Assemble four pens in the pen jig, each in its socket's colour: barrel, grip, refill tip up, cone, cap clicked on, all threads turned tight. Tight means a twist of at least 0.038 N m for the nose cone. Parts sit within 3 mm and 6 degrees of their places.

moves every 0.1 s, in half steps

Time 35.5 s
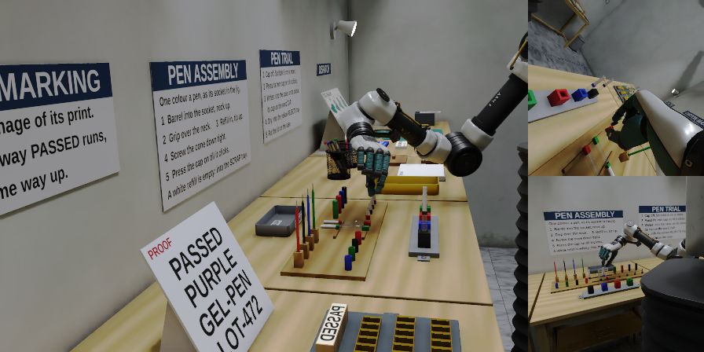C511 R556568556485589458527463411006t515531624i515563626m506543574r490540566l479539559e624560616

R476508508516524472500
R477508506516524472500
R476506508516524472500
R476508508514524471500
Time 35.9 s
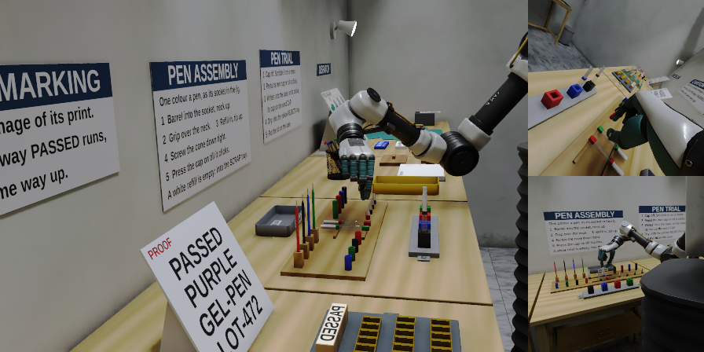C511 R550571559500596471502471404006t515531624i515563626m506543574r490540566l479539559e620559610

R476508508514524471500
R476508508515522474500
R476508508516522472500
R474510509516524472500
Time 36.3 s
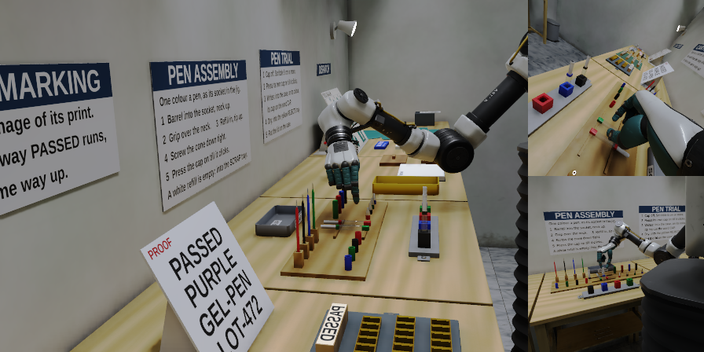C511 R546573561513597479483481403006t515531624i515563626m506543574r490540566l479539559e614555604

R476512508515522474500
R481516507511518481500
R492520504507510490500
R499518502
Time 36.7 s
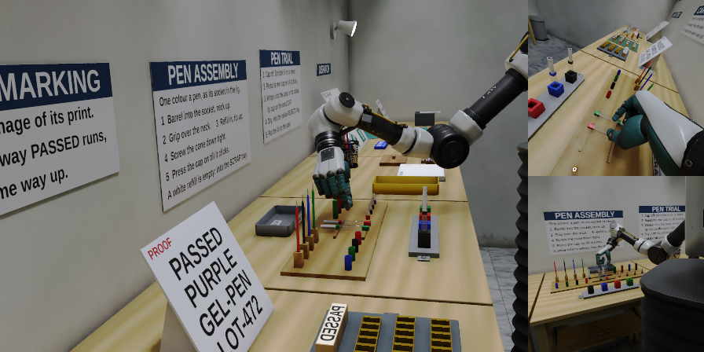C511 R541577563527595485468494406006t515531624i515563626m506543574r490540566l479539559e610552600

hold
R503498499500500500500
hold
hold
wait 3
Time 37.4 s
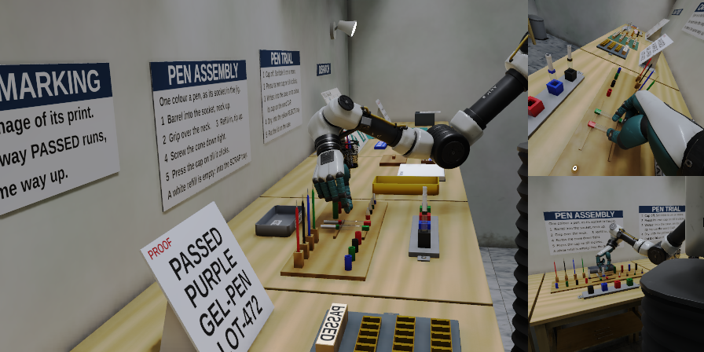C511 R541579563528595485467495406006t515531624i515563626m506543574r490540566l479539559e610552600

R503514499
R503532499
R504542498
R501536498
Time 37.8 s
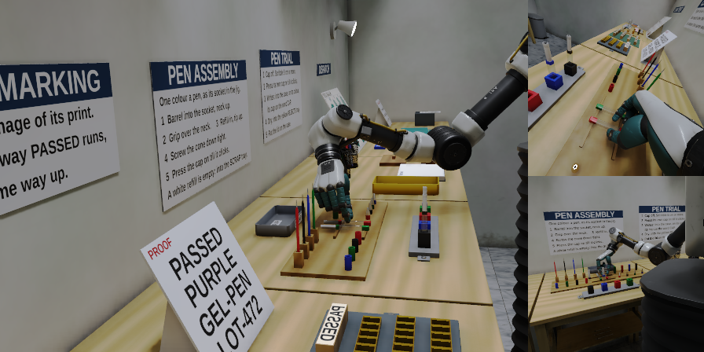C511 R541585563528595485467495406006t515531624i515563626m506543574r490540566l479539559e611553600

R501520498
R503504499
hold
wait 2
Rt500504500i501495500
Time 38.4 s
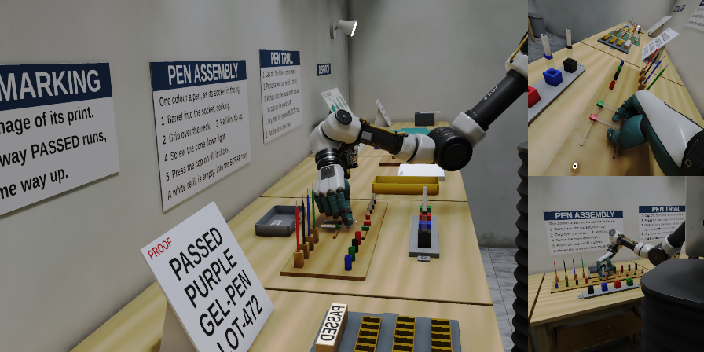C511 R541587563528595485467495406006t515531624i515563626m506543574r490540566l479539559e612553600

hold
Rt500504500i500494500
Rt500504500i500495500
Rt500501500i500498500
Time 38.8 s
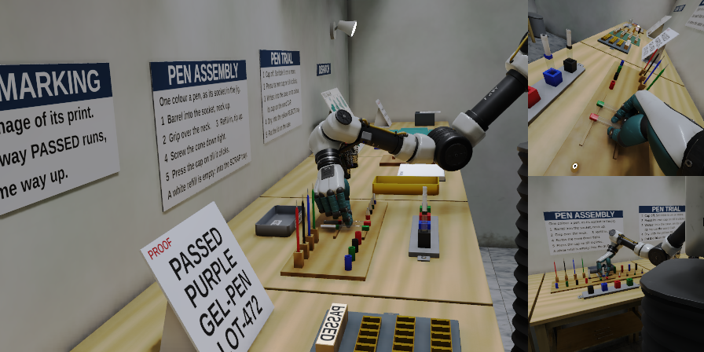C511 R541587563528595485467495406001t515535625i516558626m506543574r490540566l479539559e612553600

Rt500505498i501494497m500500499r500500499l500500499
Rt501509497i502491496m500500497r500500497l500500497
Rl501500497
R502490497i501492498m500500497r500500497
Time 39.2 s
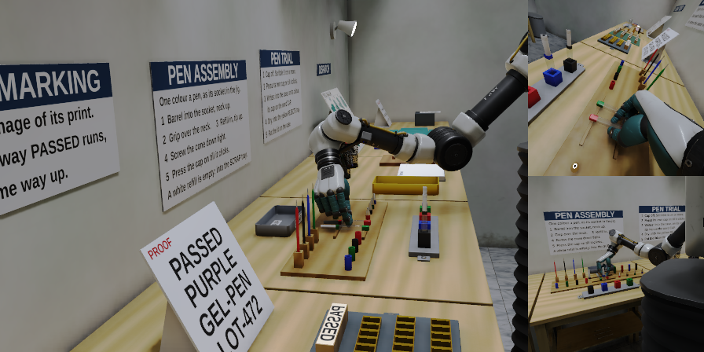C511 R541587563528595485467495406000t515535624i516556625m506543571r490540563l479539557e612553600

R502478497m500500497r500500497l501501498
R501466498m500500497l501501498
R503462499m500500497r500500497l500500498
R503468499t501509497m500500497l500500498
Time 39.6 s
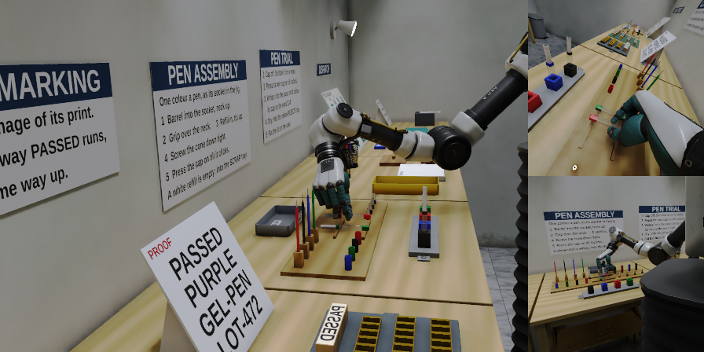C511 R541583563528595485467495406000t515535624i516556626m507543568r490540561l479540555e611553600

R503482499m500500497r500501497l500500498
hold
Rm500500497l500501498
hold
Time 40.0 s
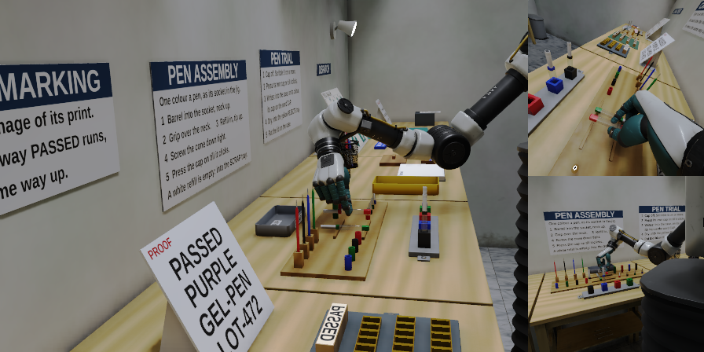C511 R541581563528595485467495406000t515536624i516557626m507544564r490541557l479540552e611552600

R504494498500498500500m500501498r499501499
R509490497497494505500
R517486497491490513500
R526480498488484521500r500501499l500501499
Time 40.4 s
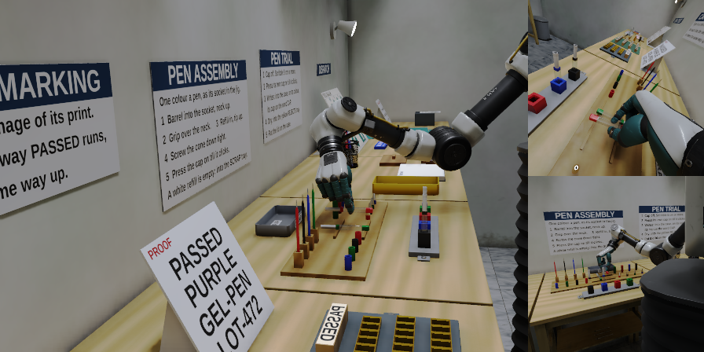C511 R543579563523596483472489405000t515536624i516557626m507544563r490542557l478541551e612554602

R531476497487480527500
R533474498486478529500
R534474496484478528500
R532474495484478528500
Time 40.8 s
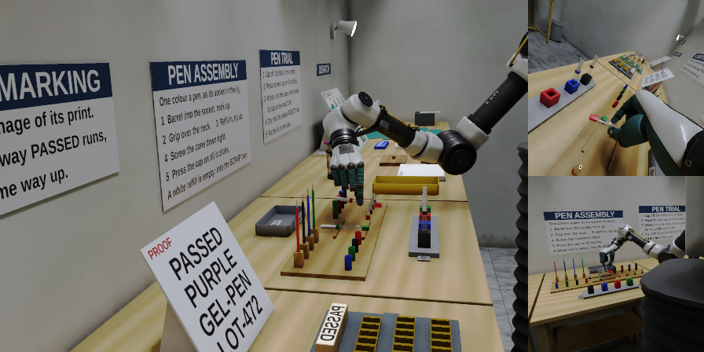C511 R549574562507597475491475404000t515536624i516557626m507544563r490542556l478542550e618558609

R532476495484478528500
R531476497484478528500
R531476497484478528500
R531476497486478529500
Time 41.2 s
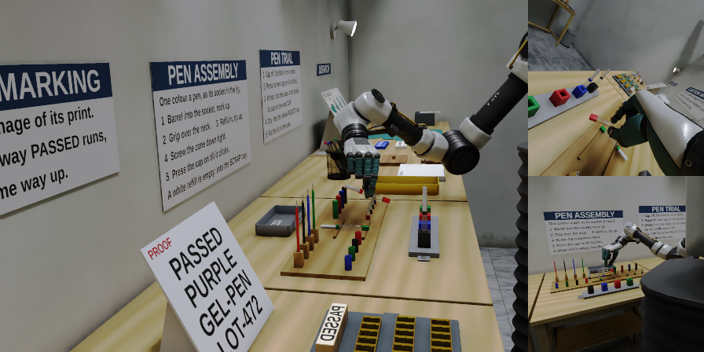C511 R554570561492593464512465407000t515536624i516557626m507544563r490542556l478542550e624559618

R531476497486478529500
R531478497484478528500
R531480497485478526500
R531484497485478526500
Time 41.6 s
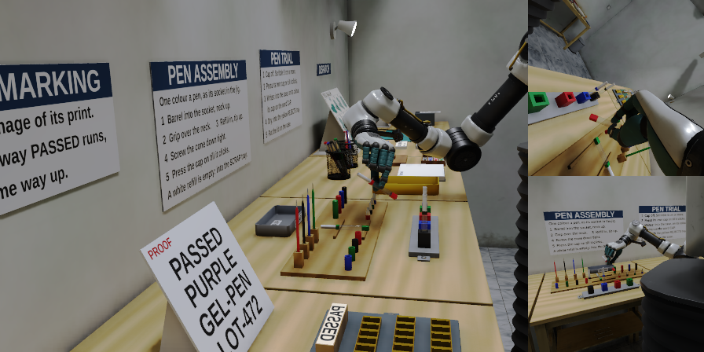C511 R560566560481586452533460415000t515536624i516557626m507544563r490542556l478542550e628559626

R532486495486478529500
R532492495486478529500
R532494495484478528500
R532500495484478528500
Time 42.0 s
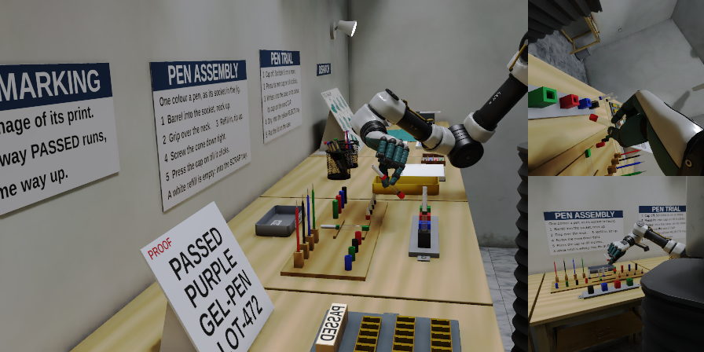C511 R566564559473575439554459426000t515536624i516557626m507544563r490542556l478542550e633558633

R532504495484478528500
R530504494486478529500
R530506494486478529500
R530506494486478529500
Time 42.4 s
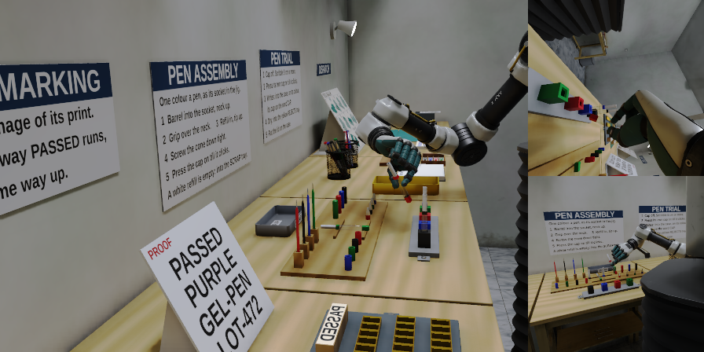C511 R572565558469561427572465440000t515536624i516557626m507544563r490542556l478542550e637557637

R530506494484476528500
R530506494486476529500
R530508494486478529500
R530506494486478529500
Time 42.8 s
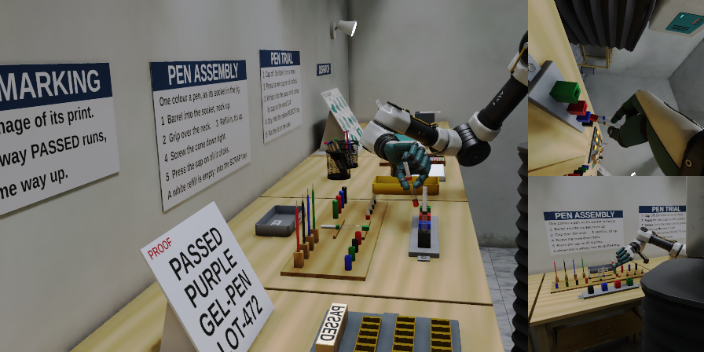C511 R578567557471547416587476456000t515536624i516557626m507544563r490542556l478542550e639558638

R529506493484478528500
R529506493484478528500
R526506493487480527500
R519502496492486519500
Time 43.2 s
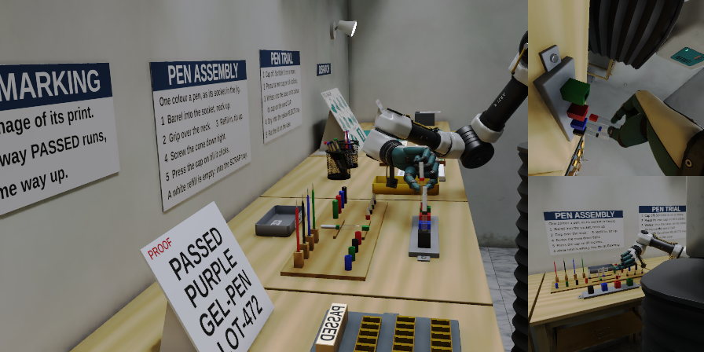C511 R583568556476532408595489472000t515536624i516557626m507544563r490542556l478542550e641559638

R512500496495490511500
R507500497
hold
hold
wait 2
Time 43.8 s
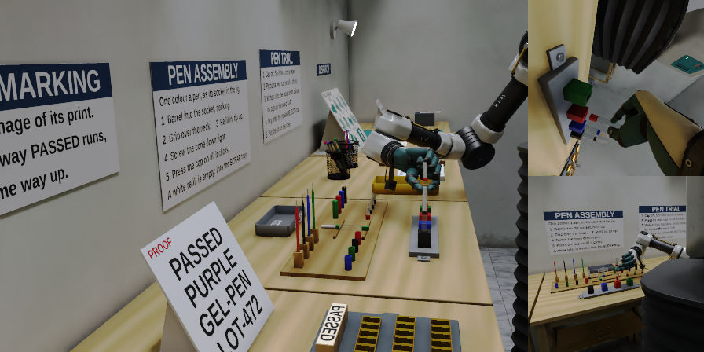C511 R584568555478530407596492475000t515536624i516557626m507544563r490542556l478542550e642560637

R502496497
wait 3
R501506498501500503500
R501516498
R501526498502500501500
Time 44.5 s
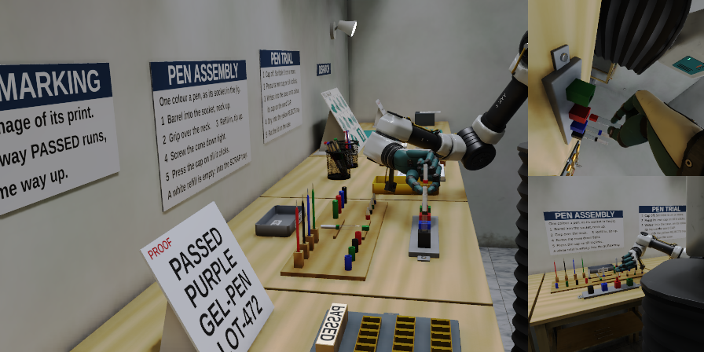C511 R584570555478530407596493475000t515536624i516557626m507544563r490542556l478542550e642561636

R501532498
R501536498
R501534498
R501520498
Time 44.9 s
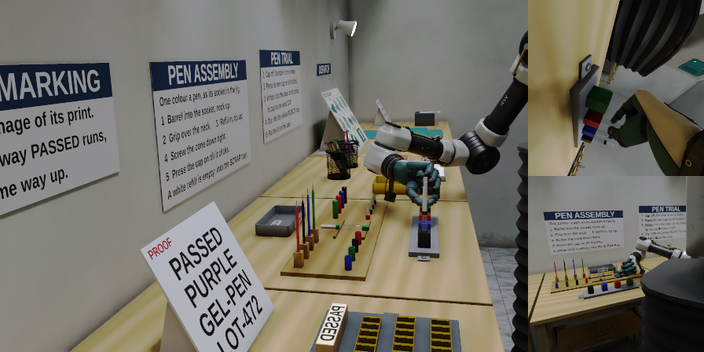C511 R584577555478530407596493475000t515536624i516557626m507544563r490542556l478542550e644563633

hold
R503498499
hold
hold
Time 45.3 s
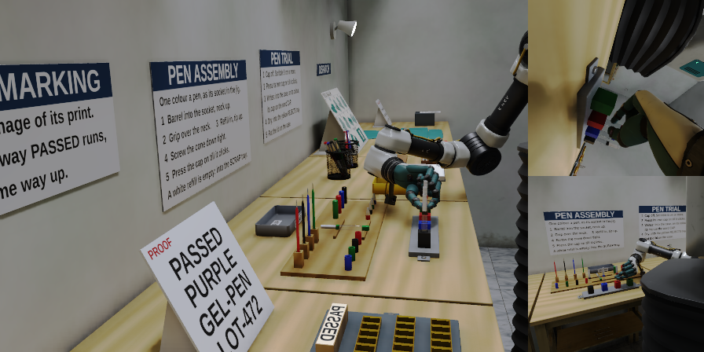C511 R584578555478530407596493475000t515536624i516557626m507544563r490542556l478542550e644564632

Rt501504499i501495498
Rt501500500i500500501
Rt500498500i500502500
Rt500496500i499504500
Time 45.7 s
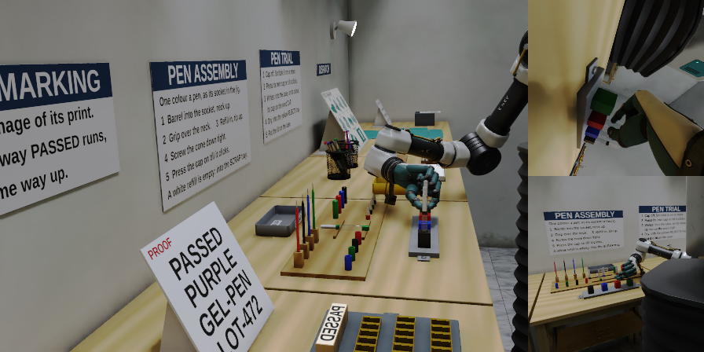C511 R584578555478530407596493475001t515535624i516558626m507544563r490542556l478542550e644564632

hold
Ri499504500m500500501
Rm500498504r500498503l500499501
Rm500499507r500498506l501498505
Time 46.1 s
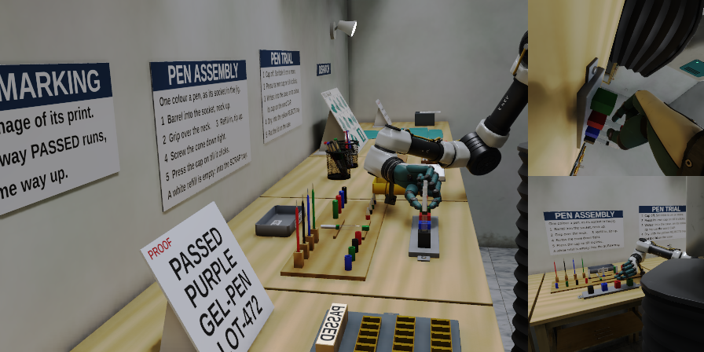C511 R584578555478530407596493475007t515531624i515561626m507544564r490542556l478542550e644564632

R504492508m500500505l500498504
R511480524m500500503l501499506
R508472534503504495500m500500502r500500502
R498470532507512486500r500500502l501500504
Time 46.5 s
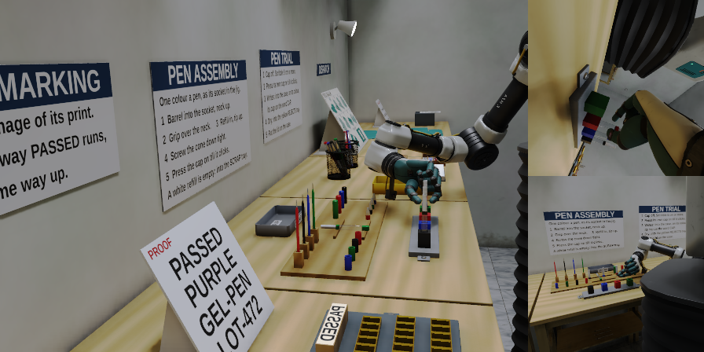C511 R585575560477531408596492474007t515531624i515563626m507543570r490540562l479539557e644560639

R486474522512518479500m499500502r500500502l500500502
R476478511515520474500m499500502r500500502
R473482504514522471500m500500502r500500502l500500501
R471484500513522473500m500500502r500500502
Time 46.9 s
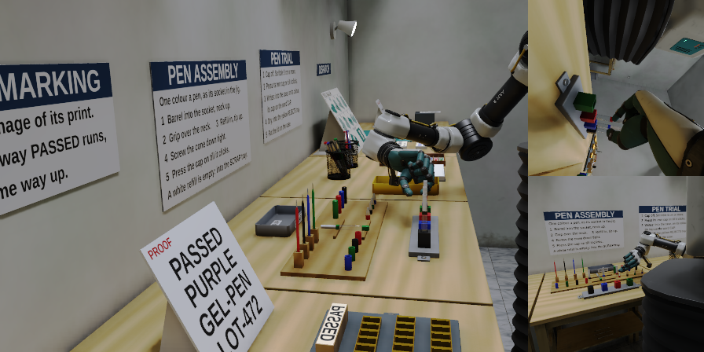C511 R581572563472545415589479459007t515531624i515563626m506543572r490540565l478539559e643555644

R474484499513522473500m500501502
R474484499514522471500
R473484501516524472500
R471484500516522472500
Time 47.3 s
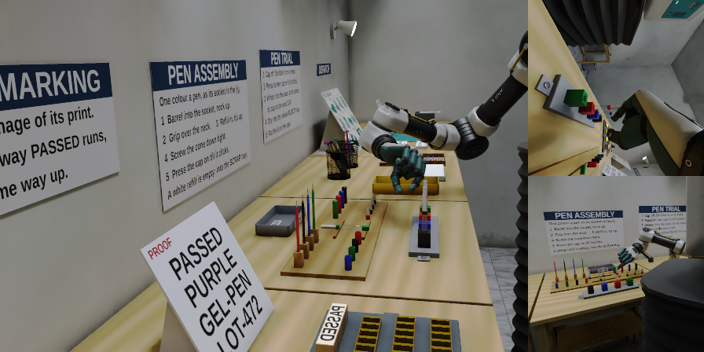C511 R575570564470557424578468445007t515531624i515563626m506544574r490540566l479539560e640554644

R471484500514522471500
R472484498513524473500
R472486498513524473500
R471486497514522471500
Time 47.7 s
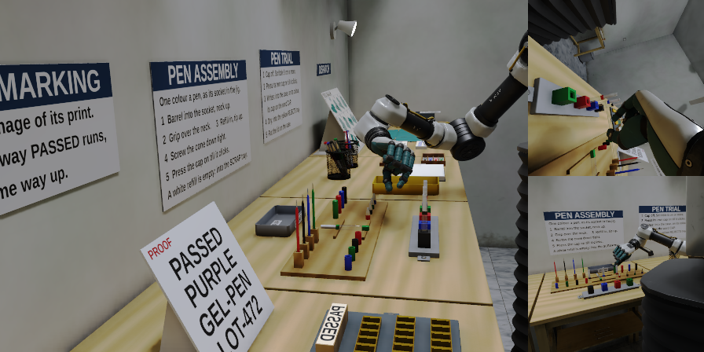C511 R569568564471571436560462430007t515531624i515563626m506544574r490540566l479539560e637555641

R469490496514522471500
R468492493516522472500
R469496492516522472500
R467500488516522472500
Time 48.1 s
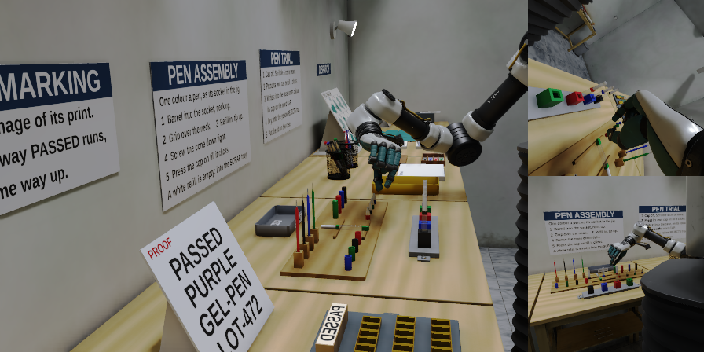C511 R563567564478583448540460418007t515531624i515563626m506544574r490540566l479539560e631557633

R468504486515522474500
R468506483515522474500
R468506483514524471500
R468506483514524471500
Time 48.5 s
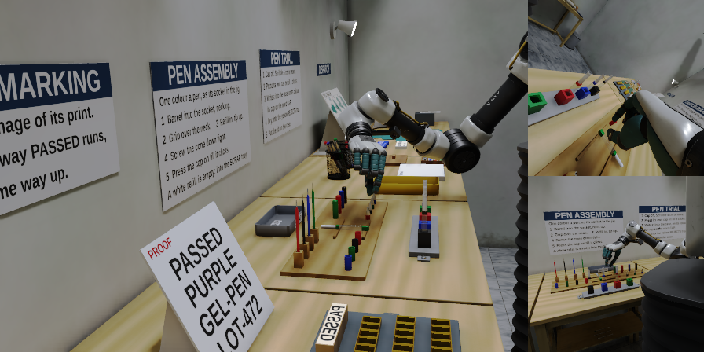C511 R555569561490592462516464408007t515531624i515563626m506544574r490540566l479539560e625559621

R468508483516522472500
R468508483516522472500
R468508483516522472500
R468508483515522474500
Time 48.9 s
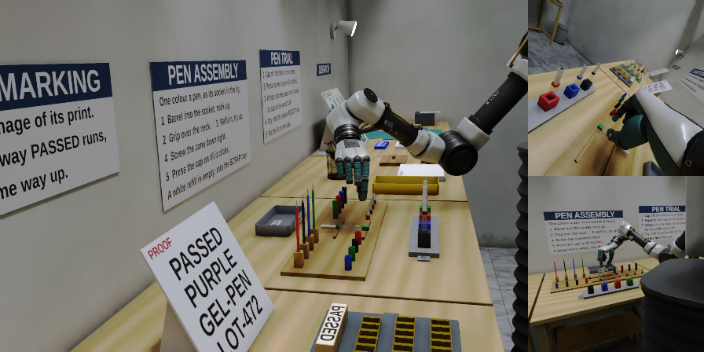C511 R549571559502596472497472404007t515531624i515563626m506544574r490540566l479539560e618558608

R468508483515522474500
R468508483516522472500
R467510485515522474500
R467512485514520476500
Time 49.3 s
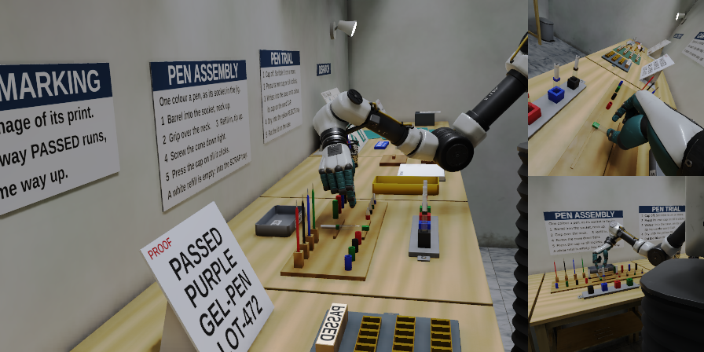C511 R543574556518596481477485404007t515531624i515563626m506544574r490540566l479539560e611553597

R474516488511516481500
R488518492507510490500
R499516497
hold
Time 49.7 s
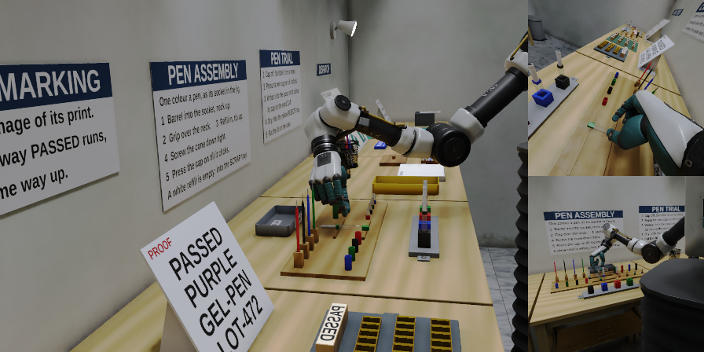C511 R539578554528595485467495406007t515531624i515563626m506544574r490540566l479539560e608550593

hold
hold
hold
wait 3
R503514499501498498500
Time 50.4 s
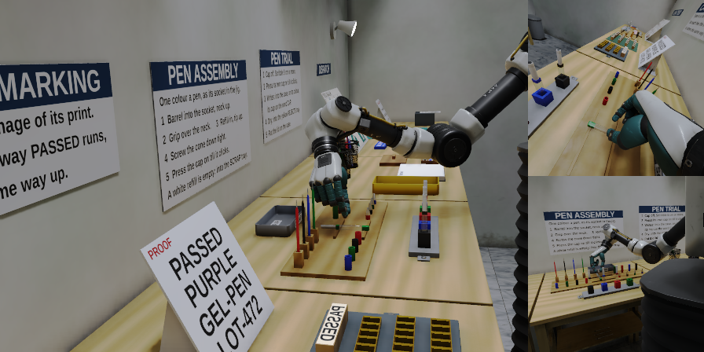C511 R539579554527595485467495406007t515531624i515563626m506544574r490540566l479539560e608550593

R503532499499498497500
R503540499
R503536499
R503522499
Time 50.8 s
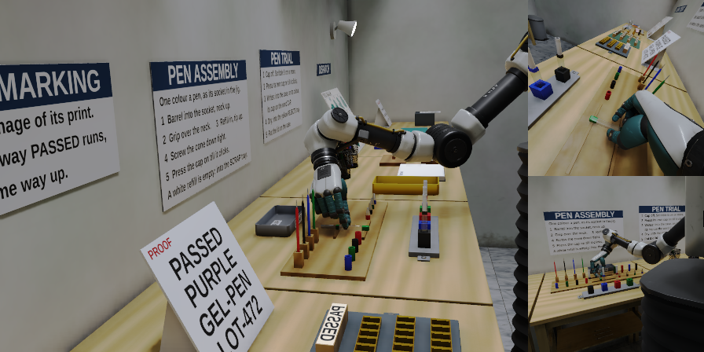C511 R539585554529595485468495406007t515531624i515563626m506544574r490540566l479539560e609550592

hold
hold
hold
Rt500504500i501493499
hold
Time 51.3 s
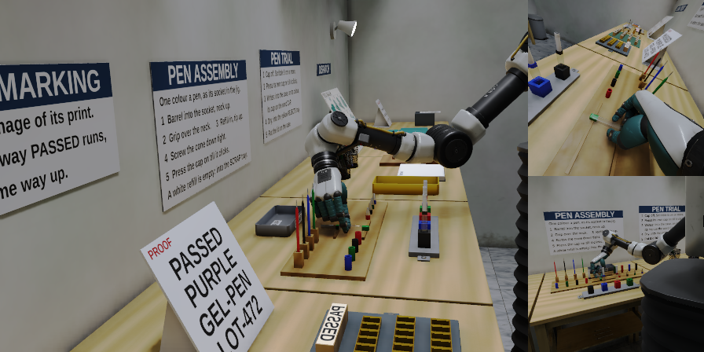C511 R539588554529595485468495406007t515531624i515562626m506544574r490540566l479539560e609550592

Rt500504500i501493500
hold
Rt501503499i501496499r500500499l500500499
Rt501508497i501493496m500500497r500500497l500500497
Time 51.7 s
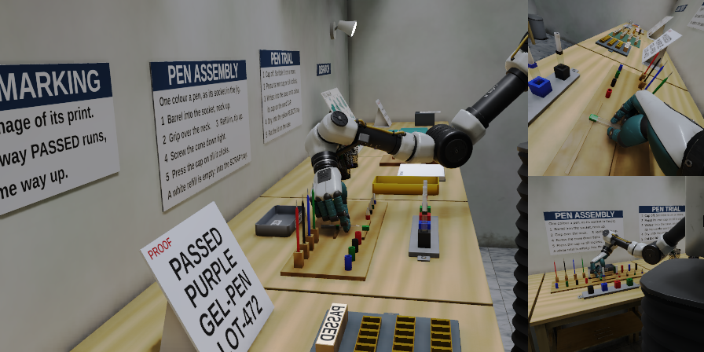C511 R539587554529595485468495406001t515534625i516556626m506544574r490540566l478539560e609550592

R503490499i501493496l501500497
R503478499t500510497i501492497m500500497r500500497
R503466499m500500497r500500497l501501498
R501462498m500500497l501500498
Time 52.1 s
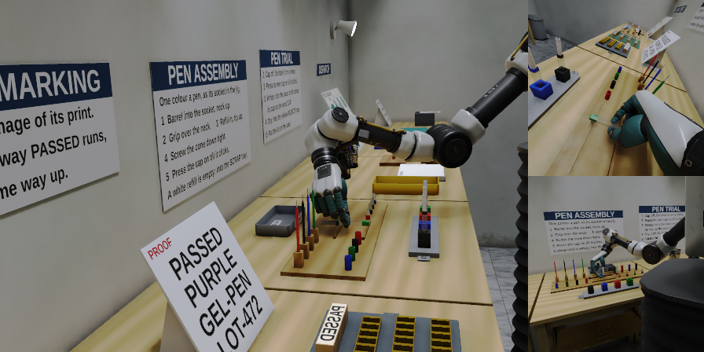C511 R539584554529595485467495406000t515535624i516556625m506544571r490540562l479540556e609550592

R502468497t501508498i501491497m500500497r500500497l500500498
R504482498m500500497r500500497l500500498
hold
R503498499m500500497r500501497l500501498
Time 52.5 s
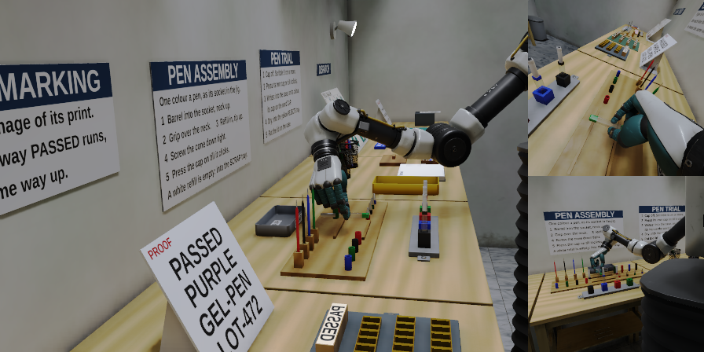C511 R539580554529595485467495406000t514535624i516556625m506544567r490540559l479540554e608550593

hold
R503494499m500500497l500501498
R511490502497496508500
R520486506494490513500t502509498m500501498r500501499l500501499
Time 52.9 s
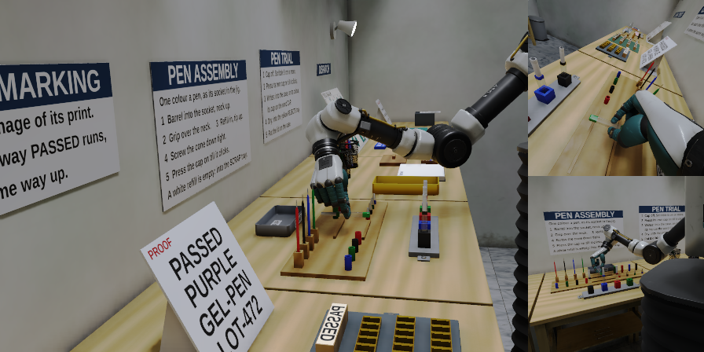C511 R540580555526595484470493405000t515535624i516556625m506544564r490541557l478541551e609550593

R530480513489484519500
R537476517486480524500
R539474517484480528500r499502499
R539474517484480528500
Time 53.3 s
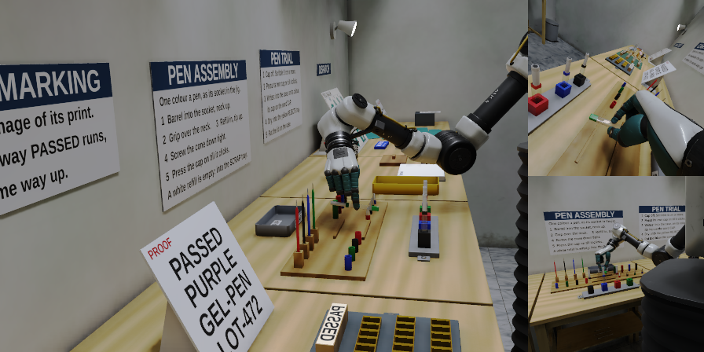C511 R545576558514597478483481403000t515535624i516556625m506545563r490542556l478542551e615556602

R538476515484478528500
R538476515484478528500
R538476515484478528500
R537476517485478526500
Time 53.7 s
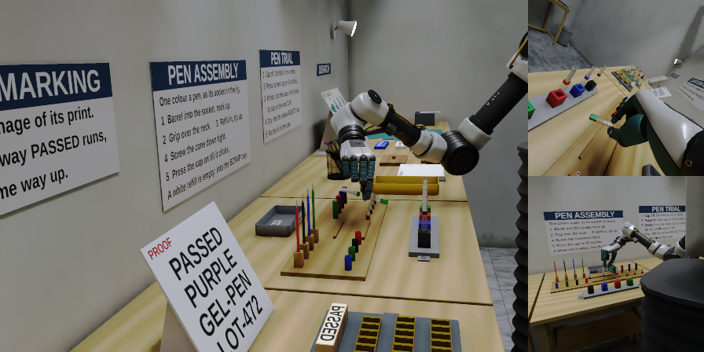C511 R553571561496594467505467406000t515535624i516556625m506545563r490543556l478542551e622559615

R537476517486478529500
R537476517486478529500
R539478517484478528500
R538480515484478528500
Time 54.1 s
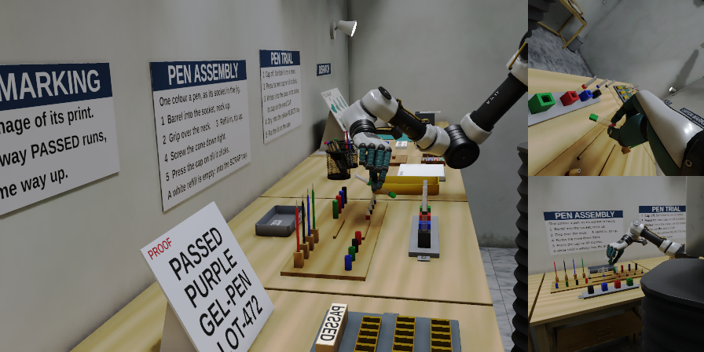C511 R560567565484588455527460412000t515535624i516556625m506545563r490543556l478542551e628557629

R539484514485480526500
R538486511485480526500
R538490511484478528500
R537494510484478528500
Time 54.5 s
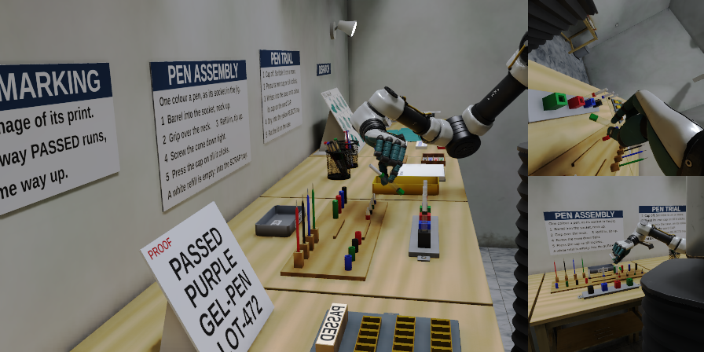C511 R566564567476580444545458421000t515535624i516556625m506545563r490543556l478542551e634553642

R536500507484478528500
R534504506484478528500
R534506506486478529500
R534506506486478529500
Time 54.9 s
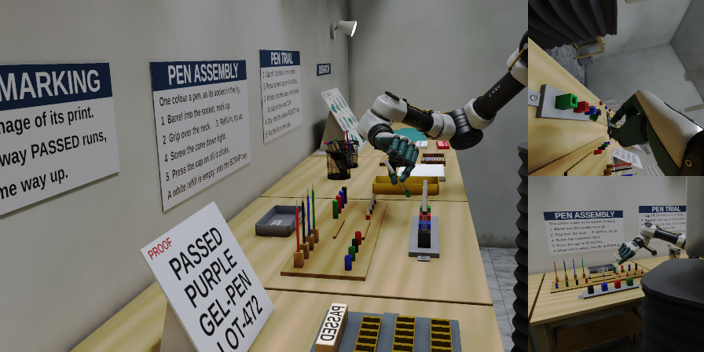C511 R573565569470565430567462436000t515535624i516556625m506545563r490543556l478542551e639548650

R534506503484478528500
R534506503484478528500
R533506505487478527500
R533506505486478529500
